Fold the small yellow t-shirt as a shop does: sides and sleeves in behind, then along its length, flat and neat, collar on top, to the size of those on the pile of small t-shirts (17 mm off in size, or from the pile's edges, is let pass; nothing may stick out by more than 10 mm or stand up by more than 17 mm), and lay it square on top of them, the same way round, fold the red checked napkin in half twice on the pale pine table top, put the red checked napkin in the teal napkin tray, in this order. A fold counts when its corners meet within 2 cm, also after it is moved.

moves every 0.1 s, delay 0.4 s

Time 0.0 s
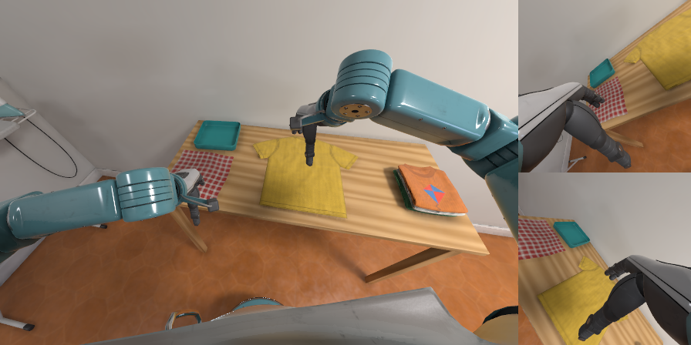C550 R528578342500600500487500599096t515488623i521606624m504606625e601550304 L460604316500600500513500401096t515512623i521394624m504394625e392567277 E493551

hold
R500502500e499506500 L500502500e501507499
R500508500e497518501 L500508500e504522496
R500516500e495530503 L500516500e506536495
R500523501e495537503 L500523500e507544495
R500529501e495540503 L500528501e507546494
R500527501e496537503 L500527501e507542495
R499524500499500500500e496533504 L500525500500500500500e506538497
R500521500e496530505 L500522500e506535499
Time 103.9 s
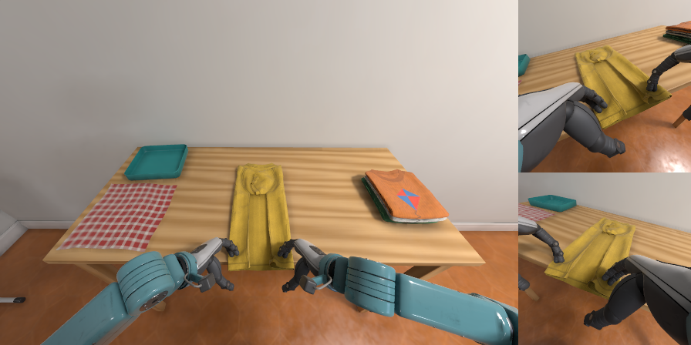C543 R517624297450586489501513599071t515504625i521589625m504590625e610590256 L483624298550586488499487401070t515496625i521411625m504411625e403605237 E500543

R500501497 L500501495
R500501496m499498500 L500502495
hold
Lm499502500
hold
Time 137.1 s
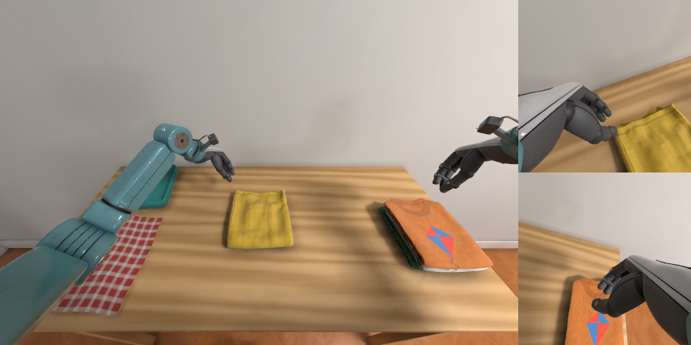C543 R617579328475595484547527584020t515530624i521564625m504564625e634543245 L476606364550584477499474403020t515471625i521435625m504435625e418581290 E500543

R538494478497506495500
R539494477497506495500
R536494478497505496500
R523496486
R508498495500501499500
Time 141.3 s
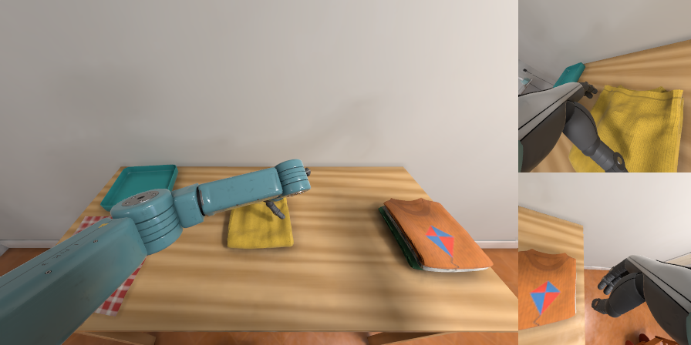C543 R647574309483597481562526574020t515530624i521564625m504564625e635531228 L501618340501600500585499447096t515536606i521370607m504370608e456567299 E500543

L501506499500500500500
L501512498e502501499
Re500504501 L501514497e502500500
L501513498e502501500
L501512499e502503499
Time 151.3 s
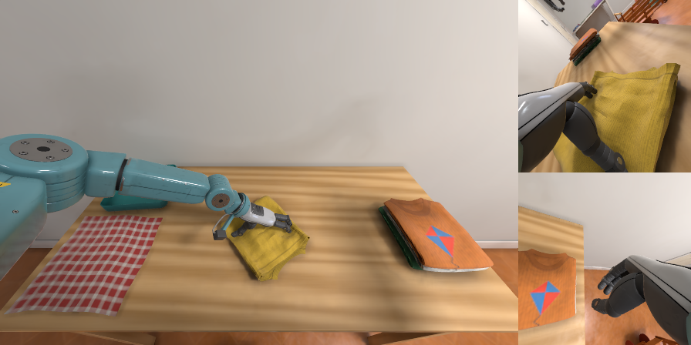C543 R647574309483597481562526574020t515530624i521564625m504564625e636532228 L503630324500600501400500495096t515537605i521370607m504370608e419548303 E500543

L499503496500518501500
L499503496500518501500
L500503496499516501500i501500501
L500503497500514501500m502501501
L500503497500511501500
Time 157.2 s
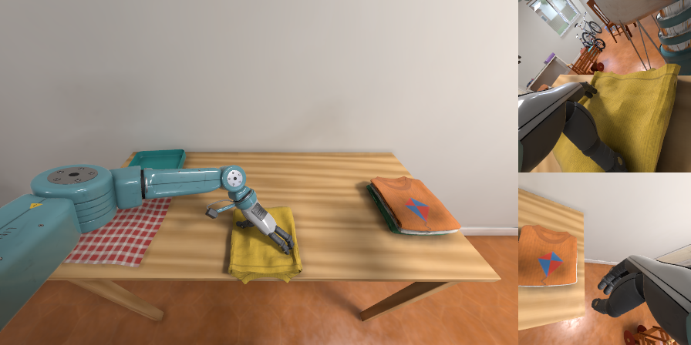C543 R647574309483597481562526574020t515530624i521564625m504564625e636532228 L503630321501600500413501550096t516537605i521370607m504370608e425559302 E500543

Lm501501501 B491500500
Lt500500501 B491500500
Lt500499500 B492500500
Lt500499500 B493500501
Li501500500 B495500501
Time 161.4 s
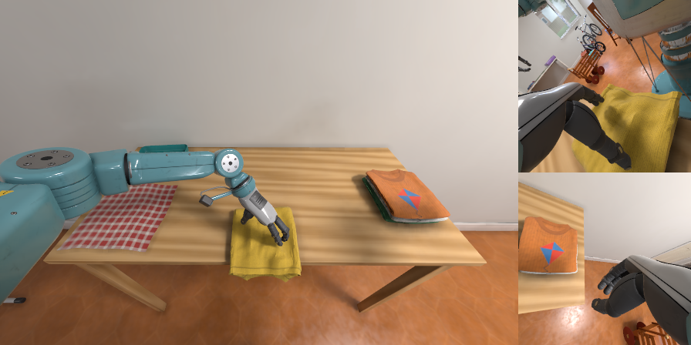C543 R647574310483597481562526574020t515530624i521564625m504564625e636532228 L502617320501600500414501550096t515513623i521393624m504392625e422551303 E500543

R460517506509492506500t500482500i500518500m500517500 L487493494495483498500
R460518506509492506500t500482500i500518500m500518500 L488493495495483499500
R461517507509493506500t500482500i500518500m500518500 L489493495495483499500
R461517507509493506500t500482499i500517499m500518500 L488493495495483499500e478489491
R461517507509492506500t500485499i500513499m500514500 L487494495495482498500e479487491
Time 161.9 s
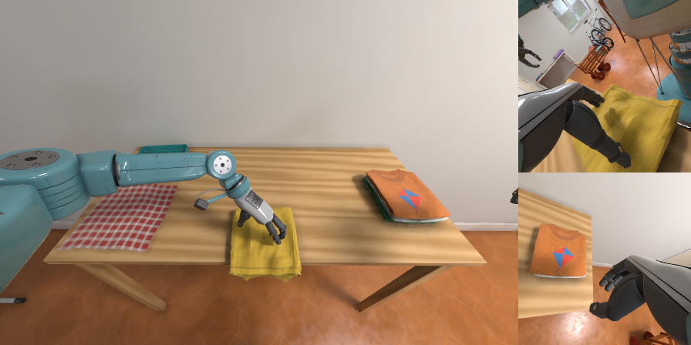C543 R637579312480597488555522580046t515516624i521578626m504578625e635530224 L499615318503600496407504535096t515512623i521394624m504393625e413549301 E500543

R461517507509492506500 L488494495495482498500e479489490
R461517508509492506500i500503499 L488494494495483499500
R461518508509492506500 L487493495495483499500
R461518507509492506500 L487493495496483499500
R461517507510492506500 L488494494495483499500
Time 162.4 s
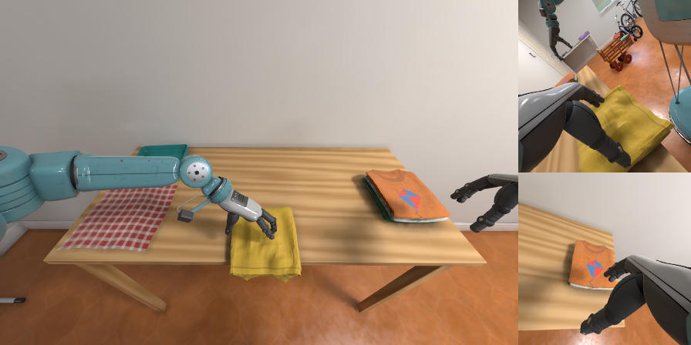C543 R616588316471596500542513590096t515490623i521605625m504604626e635529223 L493611315508599489400508503096t515512623i521394624m504393625e402544296 E500543

R461517508510493506500 L488494494495483499500
R461518508509493506500 L488494494495482499500
R461518507509492506500 L488493494495482498500e488485488
R463516503509493504500 L490496494497483497500
R465511495509495501500 L493501492499484495500
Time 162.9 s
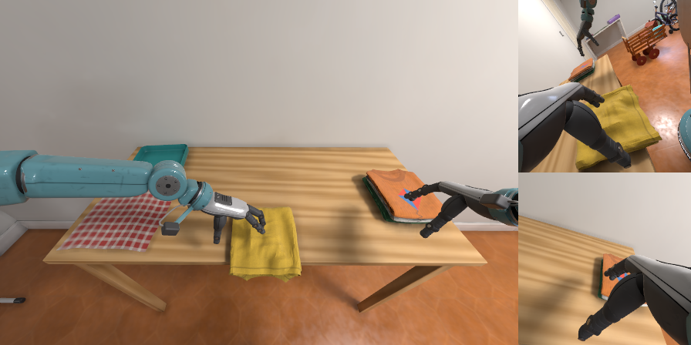C543 R595597320460591511527501596096t515488623i521603625m504606625e636534228 L486608312514598484404509472096t515512623i521394624m504393625e393538290 E500543

R467508489508496500500 L497505489501485492500
R468507488508497499500 L498506489502485491500
R468507488509497499500 L498506491503484492500
R468506488509496500500 L498505492503484492500
R468506488509496500500 L498505491503484492500
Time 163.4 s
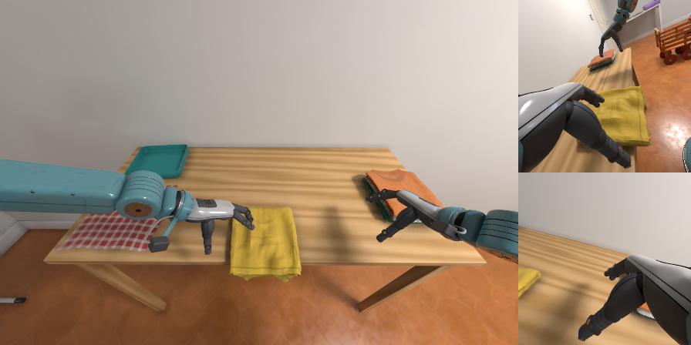C543 R575604321453586520516487598096t515488623i521603625m504606625e636541235 L482606308525596485418513444096t515512623i521394624m504393625e384539282 E500543

R468507488509497499500 L497506491503484492500
R468507488509497499500 L497506491503484492500
R468506488509497499500 L498506490503485491500
R468507487508496499500e491526516 L499506490503485491500
R468507487508496499500 L499507490503485492500
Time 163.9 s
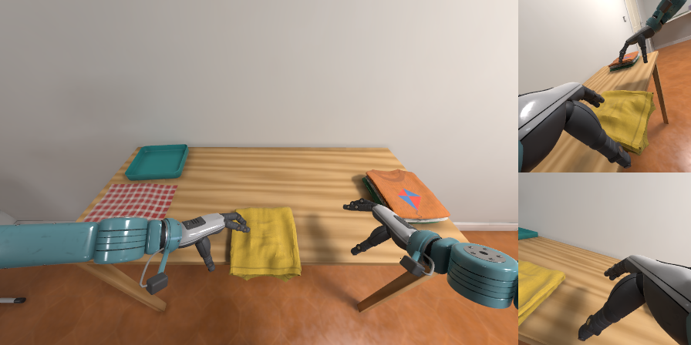C543 R558608315452582530510472595096t515488623i521603625m504606625e634550241 L482609304542591499440527425096t515512623i521394624m504393625e377559268 E500543

R468507488509496500500 L499507491503485492500e503523481
R468508488509497500500 L499507491504485492500e505523481
R473510488509498499500 L501509491506487493500e508524481
R482514488511499499500 L502512492511491495500e510525482
R488517487513499500500 L504515494515494498500e512525483
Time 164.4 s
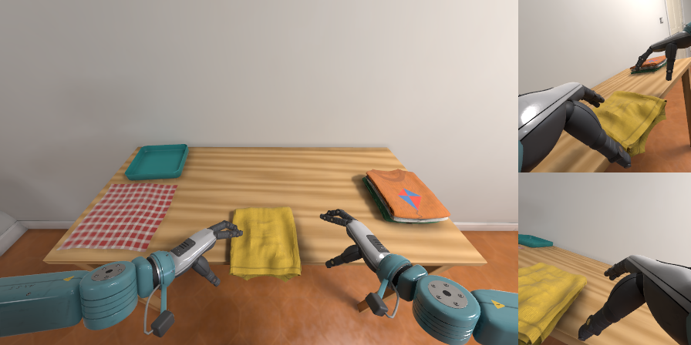C543 R541611309451578539504457590096t515488623i521603625m504606625e629564248 L481612299553583516468537413096t515512623i521394624m504393625e376572255 E500543

R490519487513500500500 L505517495516495499500
R491518487513500500500 L506518496516495499500
R491518487513500500500 L506519496516496499500
R491518487514500500500 L505518496516496499500
R490518488514500499500 L505518496516496498500
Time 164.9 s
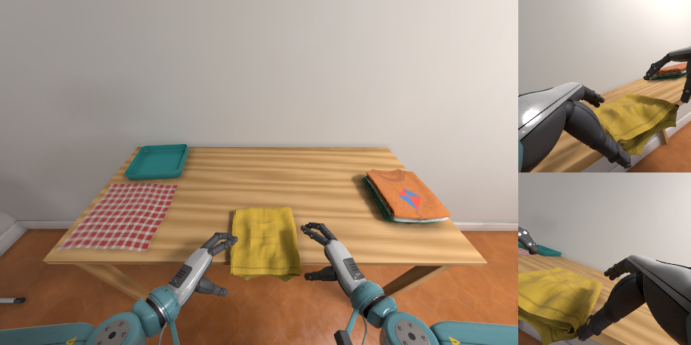C543 R530618303451569553501440580096t515488623i521603625m504606625e622579248 L482617296555573540488555417096t515512623i521394624m504393625e381584246 E500543

R490518487513500499500 L505518496516495498500
R491517488513500500500 L506518496516495499500
R493514490510500500500 L505513497513497499500
R496507495505499500500 L503507498
hold
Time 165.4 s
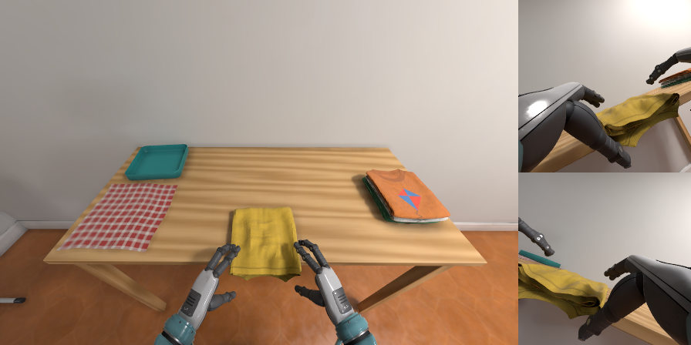C543 R525627296451553569501421561096t515488623i521603625m504606625e613591245 L485628295553554565497578438096t515512623i521394624m504393625e391596240 E500543

R500500501500500500500
hold
R500500501 L499500501
R500500505 L499499506500499500500
R500500510 L499499511
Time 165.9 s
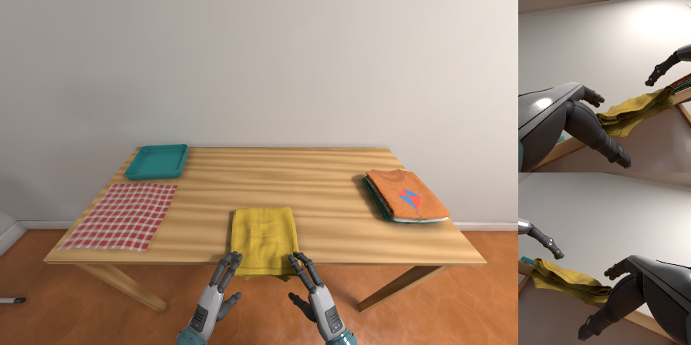C543 R523631294451546574500415553096t515488623i521603625m504606625e609595244 L486631294551546573499585447096t515512623i521394624m504393625e396600239 E500543

R500500513 L500500513
R500500513e499499509 L500500513
R499500513e498499509 L499500513
R499500513e498499507 L499499513500499501500
R500499514 L500499513
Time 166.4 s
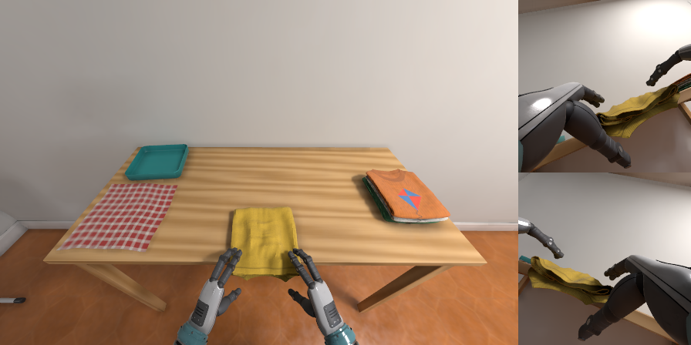C543 R523631297451546574501415553096t515488623i521603625m504606625e609595245 L486631298551546573500585447096t515512623i521394624m504393625e396600241 E500543

R500499514 L500500513500500500500
R500499514 L500500514
R500499513 L500499514
R500499509 L500498510
R500499506 L500498506
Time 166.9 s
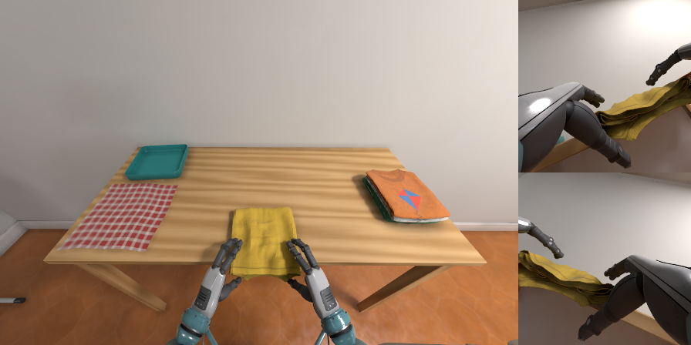C543 R522631305451546574500415553096t515488623i521603625m504606625e608594249 L485631305550546573499585447096t515512623i521394624m504393625e397600244 E500543

R501498504 L500498504
R501497504 L500497503e499498505
R500496502 L500496502
R500496500 L500496500
R500495498 L500496499
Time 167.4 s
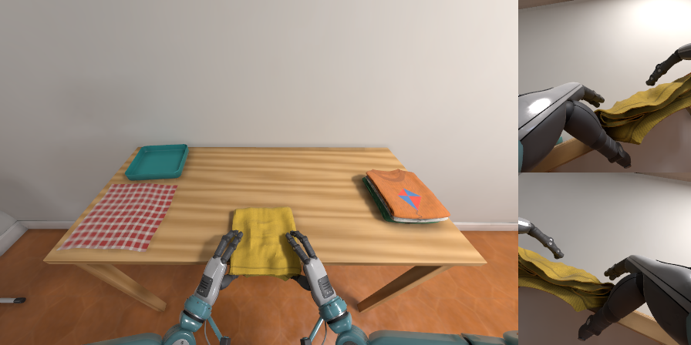C543 R523630309451546574501415553096t515488623i521603625m504606625e608594251 L485630310550546573500585447096t515512623i521394624m504393625e397599246 E500543

R500495498 L500495498
R500495498 L500495497
R500495497 L500495497
R500495496 L500495496
R500495496 L500494496
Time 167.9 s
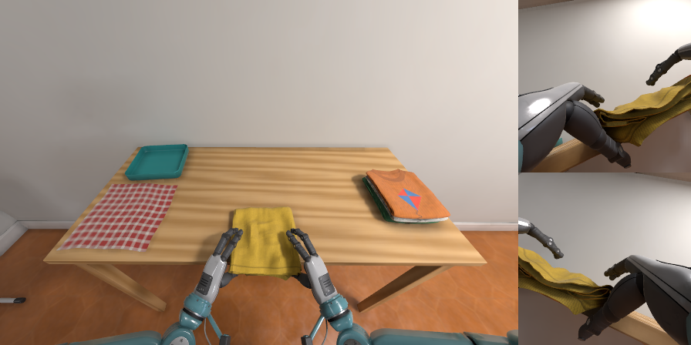C543 R523628309451546574501415553096t515488623i521603625m504606625e609593251 L486628310550546573500585447096t515512623i521394624m504393625e396599247 E500543

R500494497 L500494497
R500494497 L500495498
R500494498 L500494498
R500494498 L500494498
R500494499 L499494499
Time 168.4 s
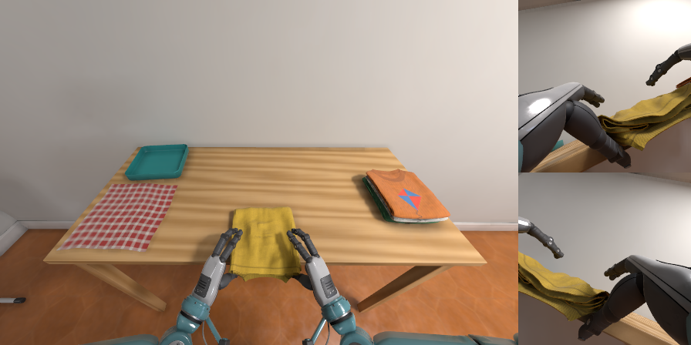C543 R523624307451546574501415553096t515488623i521603625m504606625e610592250 L486624308550546573500585447096t515512623i521394624m504393625e395598246 E500543

R500494500 L500494500
R500494500 L500494500
R500494500 L500494500
L500496500
hold
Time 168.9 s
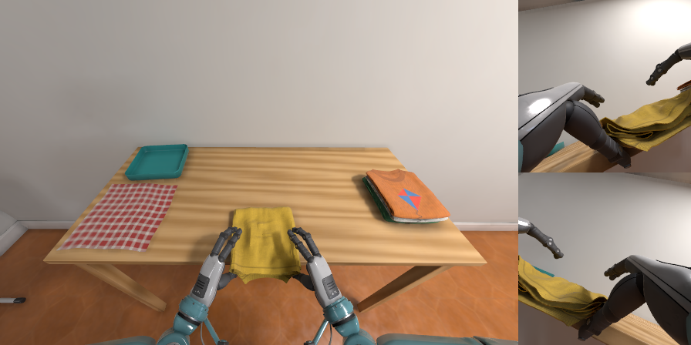C543 R523622307451546574501415553096t515488623i521603625m504606625e612591249 L485622307550546573500585447096t515512623i521394624m504393625e394597245 E500543

R500500500
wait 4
R500501499t500510502i500495501m500495500 L500501499t500491501i500506501m500506500
R500502498t500515502i500490501m500489500 L500502498t500485501i500511501m500512500
R500502498t500515501i500491500m500488500 L500502498t500485501i500513501m500512500
R500502498t500510500i500494499m500488500 L501502498t500488500i500512500m500512500
R500503498t500508499i501494499m500488500 L501503498t500488500i500512500m500512500
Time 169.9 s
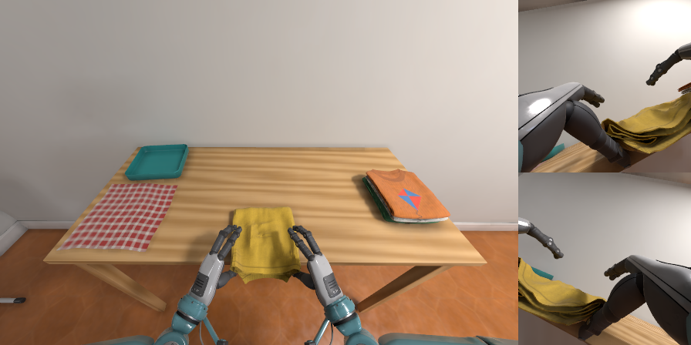C543 R523620307451546574501415553096t515488623i521603625m504606625e612591249 L485620307550546573500585447096t515512623i521394624m504394625e393597245 E500543

R499503498t500510500i500491500m500488500 L500503498t500488500i500512500m500512500
R499502498t500511500i500490500m500488500 L500502498t500489500i500512500m500512500
R500502498t500510500i500490500m500493500 L500502498t500501500i500505500m500510500
R501503498t500502500i500491500m500495500 L500503498i500505500m500505500
R500503498t500502500i500495500m500496500 L500503498t500498500m500501500
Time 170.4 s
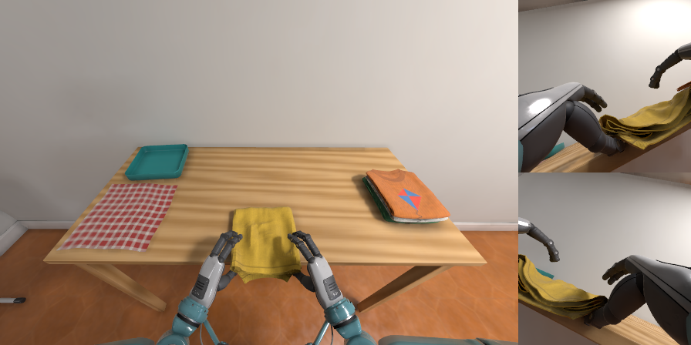C543 R523621306451546574501415553066t515507625i521589626m504587625e612591249 L486621306550546573500585447062t515491624i521414625m504413625e394597245 E500543

R500503498t500502499i500498499m500498499 L500503498t500491499i500505499m500500499
Rt501513498i500493499m500495499 L500503498t500499500i500501500m500501500
R500502498t500500499i500499500m500499500 L500503498t500497500
R500502498t500506500i500494500m500497500 L501502498t501488498i500508499m500504499
R500503498t499495501i500503500m500501500 L501502498t500498500i501500500m500501500
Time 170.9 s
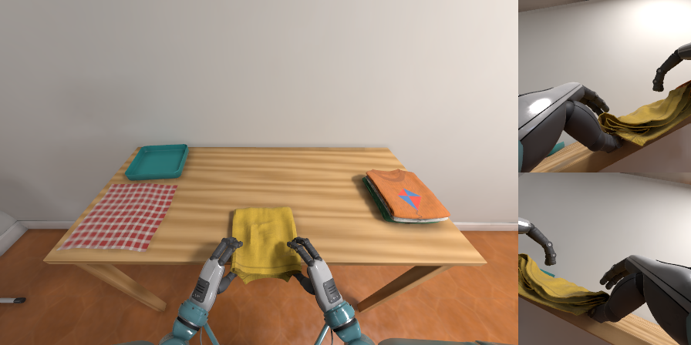C543 R522623304451546574501415553045t515516625i521576626m504576625e611592248 L486623305550546573500585447048t515487625i521424625m504423625e394598244 E500543

R500503498m500501500 L500503498500501500500i500498500
R500503498e499500503 L500503498
R500502498 L500503498
R500502498 L500502498
R500502498 L500502498
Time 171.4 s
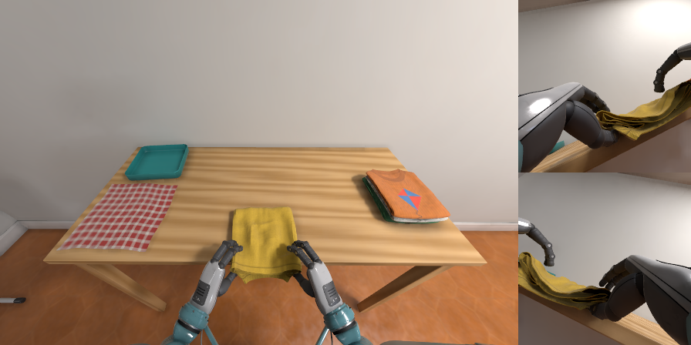C543 R522624304451546574501415553037t515521624i521573625m504574625e611592248 L486624304550546573500585447036t516478624i521428625m504426625e394598244 E500543

R500502499
hold
hold
hold
hold
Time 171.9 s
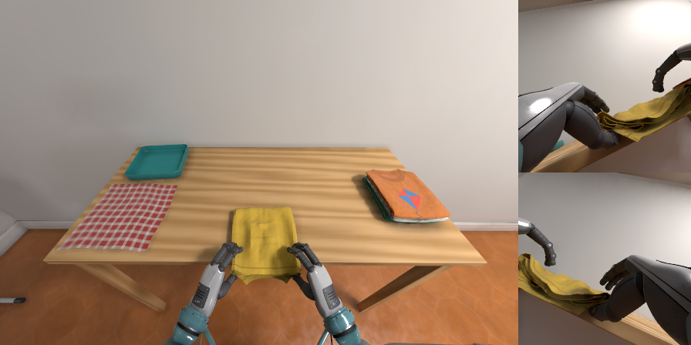C543 R522625302451546574501415553042t515518624i521575625m504575625e611592248 L486625303551546573499585447042t515482624i521425625m504425625e395598243 E500543

hold
R500500499t500506500i500496500m500496500 L500501499t500495500i500504500m500504500
R500501498 L500502498
R500502498i500496500m500496500 L500502497t500495500i500504500m500504500
R500502498t500505500i500496500m500496500 L500502497t500496500i500504500m500504500
R500502497t500504500i500496500m500496500 L500502497t500496500i500504500m500504500
Rt500504500i500496500m500496500 Lt500496500i500504500m500504500
R500502498t500504500i500496500m500496500 L500501498t500496500i500504500m500504500
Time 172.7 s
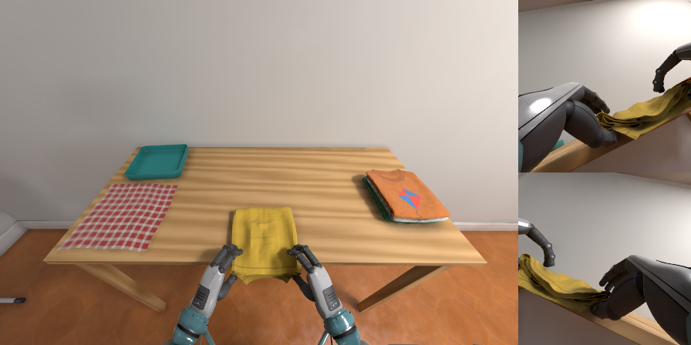C543 R522626302451546574501415553032t515524624i521571625m504571625e610593248 L486626302551546573499585447033t515477624i521429625m504429625e395598243 E500543

R500502498t500504500i500496500m500496500 L500502498t500496500i500504500m500504500
R500502497t500504500i500496500m500496500 L500502497t500496500i500504500m500504500
Rt500504500i500496500m500496500 L500501497t500496500i500504500m500504500
R500501499t500505500i500496500m500495500 Lt500496500i500504500m500505500
Rt500505500i500496500m500495500 Lt500495500i500504500m500505500
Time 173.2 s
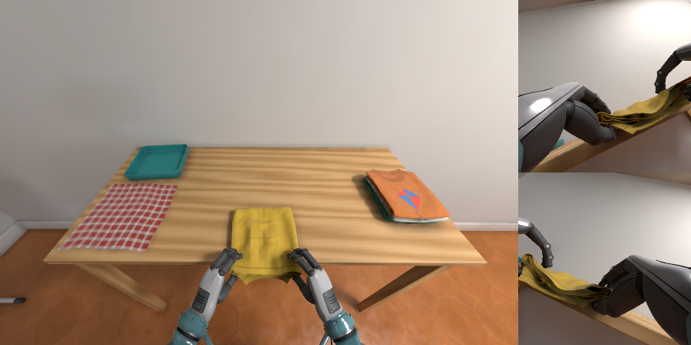C543 R522627301451546574501415553021t515529625i521566625m504565625e610593247 L486627301551546573499585447022t515472624i521434625m505435625e395599242 E500543

Rt500505500i500495500m500495500 Lt500495500i500504500m500505500
Rt500505500i500495500m500495500 Lt500495500i500505500m500505500
Rt500505500i500495500m500495500 Lt500495500i500505500m500505500
Rt500506500i500494500m500494500 Lt500495500i500505500m500506500
Rt500507499i500493499m500493499 Lt500494499i500506499m500507499
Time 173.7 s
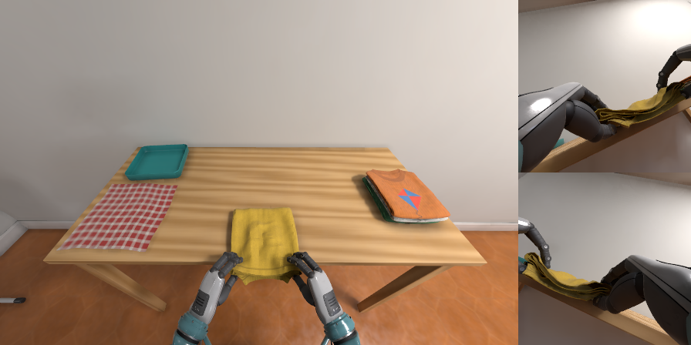C543 R522627300451546574501415553009t515535625i521559625m504559625e610593247 L486627300551546573499585447010t515466625i521440625m505441625e395599242 E500543

Rt500504499i500492499m500492499 Li500507499m500508498
Rm500496498 L500501500t500497499i500507499m500504498
Rt501520493i499487495m501492495 Li500508499m500503498
Rt503536485i498479490m501487493 Lt500487496i499507497m500506497
Rt505546476i497473485m501483491 Lt502472489i498515492m500511494
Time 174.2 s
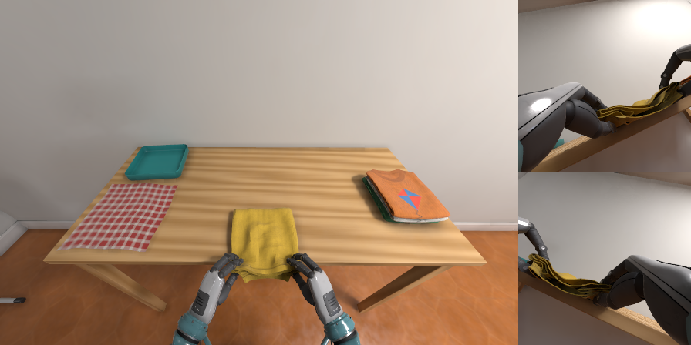C543 R522627300451546574501415553005t515536626i521556627m504555627e610593247 L486627300551546573499585447005t515464626i521444626m504445627e395599242 E500543

Lt505459480i498523487m501516492
Lt506456477i499525485m501517491
hold
Lt505459478
Li498527486
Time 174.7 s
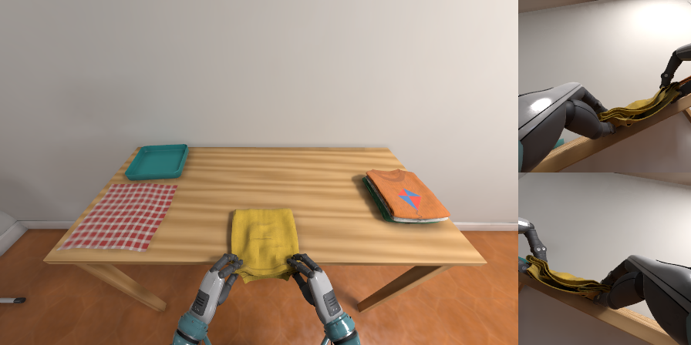C543 R522627300451546574501415553002t516537626i521554627m505555627e610593247 L486627300551546573499585447003t515463625i519446626m505445626e395599242 E500543

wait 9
R499496499 L500496501
R499492500 L500492501499500499500
R500488501499500500500 L500487502
R501484503498500500500 L500484503498499500500
R501482504498500500500 L500482504498500500500
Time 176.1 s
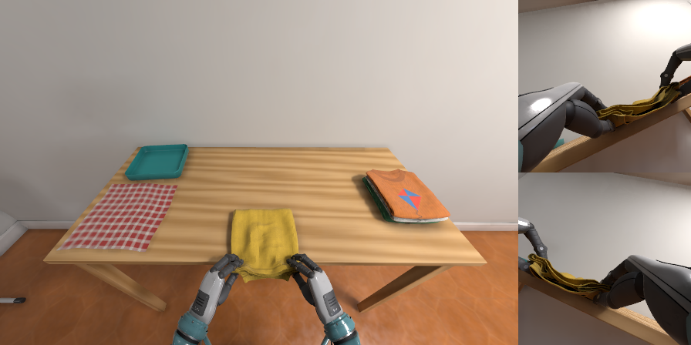C543 R522626300451546574501415553002t516537626i521555627m506555627e610593247 L486627300551546573499585447002t516462625i521446626m506445627e395599242 E500543

R500482504498500500500 L500482504498500500500e494494505
R500483505497500500500 L500483506498500500500
R500483507497500500500 L500484507497500500500
R501484508497500500500 L500484508497500500500
R501484508497500500500 L500484508497500500500
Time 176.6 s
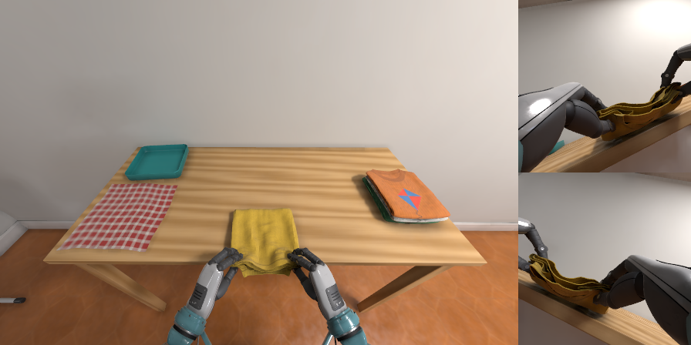C543 R522619301451548572500417556002t516537626i521555627m506554627e613590247 L486619302551548571500583444002t516462625i521446626m506445627e392596243 E500543

R500484508497500500500 L500483508497500500500
R500483508497500500500 L500483508497500500500
R501484510496500500500e504492509 L500484510496500500500
R501485512495500500500e503491511 L500485512495500500500
R500485514495500500500 L500485513495500500500
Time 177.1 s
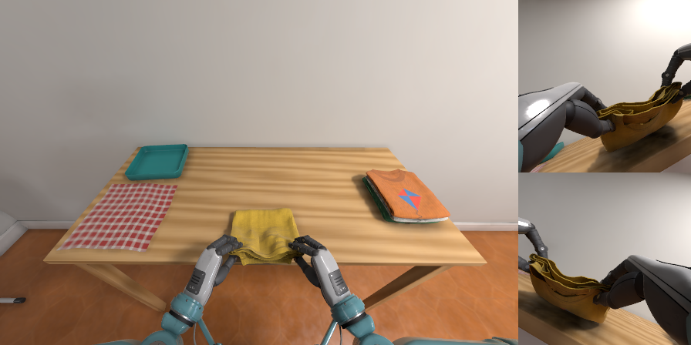C543 R523609306451553569500421561002t516537626i521554627m506554627e616586249 L486609306551553568500579439002t516462625i521446626m506445627e390594245 E500543

R500485513495500500500 L499485513495500500500
R501486513495501500500 L499486513495500500500
R501486513494501500500 L500485514494499500500
R500487514493500500500 L500487514493499500500e501492518
R500488515492500500500 L500488514492500500500
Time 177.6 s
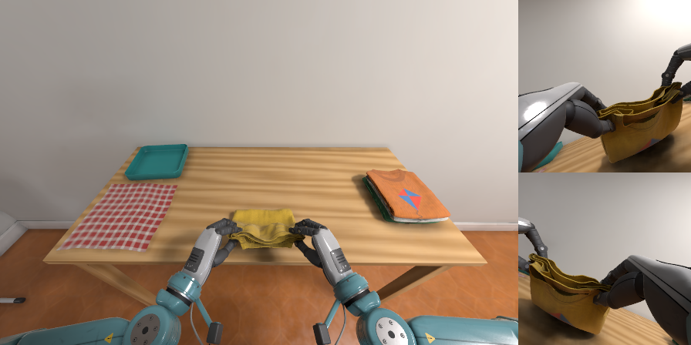C543 R523602312451559564500427568002t516537626i521554626m506554627e618582254 L486602312551559563499574432002t516462625i521446626m506445627e389592250 E500543

R500489515491500500500 L500490515491500500500
R500490514491500500500 L500490515491500500500
R500490514491500500500 L500489515491500500500
R500490515491500500500 L500489515491500500500
R500489515491500501500 L500490515491500500500
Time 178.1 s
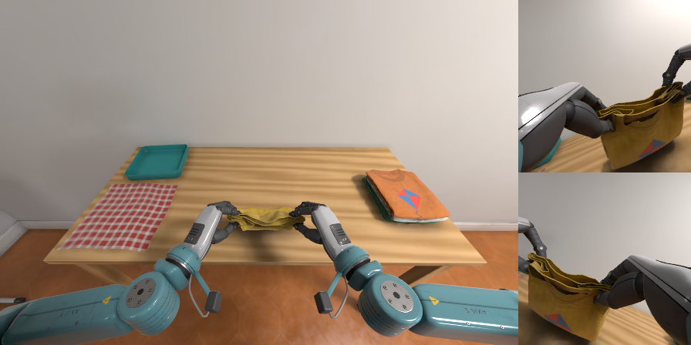C543 R523596319451567555501437578002t516537626i521554626m506554627e618577260 L486596320550567555500563423002t515463625i521446626m506445627e390588259 E500543

R501490515491500500500e500483516 L500491515491500500500
R501490517489500500500 L500490517489500500500
R501491519487500500500 L500491519487500500500e503480523
R500491520487500500500 L500491520487500500500
R500492520487500500500 L500491520487500500500
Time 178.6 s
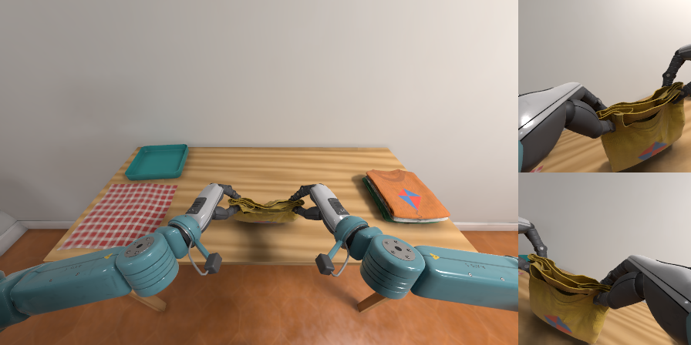C543 R523591326451575544501451587002t516537626i521554626m506554627e618570267 L486591327550575543500550413002t515463625i521446626m506445627e391582269 E500543

R500492520486500500500 L500491520486500500500
R500491520486500500500 L500491520486500500500
R500490517489500500500 L500491517489500500500
R500490513491500500500 L500490513491500500500
R501491512492500500500 L500490512492500500500
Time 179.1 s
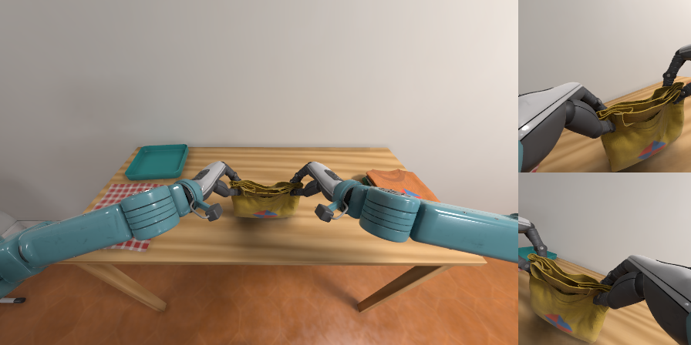C543 R523587335451583526501470596002t515537626i521554626m506554627e616561276 L486587336550583525500530404002t515463625i521447626m506446627e393572280 E500543

R500490512492500500500 L500490512492500500500
R500490512492500500500e494486510 L500490512492500500500
R500489512492500500500 L500489511492500500500
R500487509493500500500 L500487509493500500500
R500486506494500500500 L500485506495500500500
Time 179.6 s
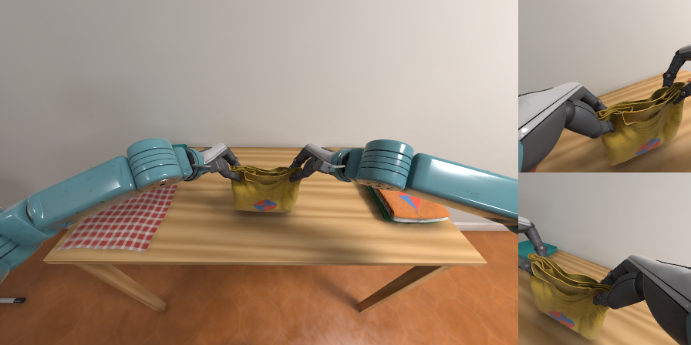C543 R523581343450586510501489599002t515537626i521553626m506554627e613554282 L486581343550586509500511401002t515463625i521447626m506446626e396566286 E500543

R500484504495500500500 L500484504496500500500
R500484504496500500500 L500484504495500500500e505486508
R500484505496500500500 L500484505495500501500e505485508
R501485505495500500500 L500485505496500500500
R500491503 L500491503497500500500
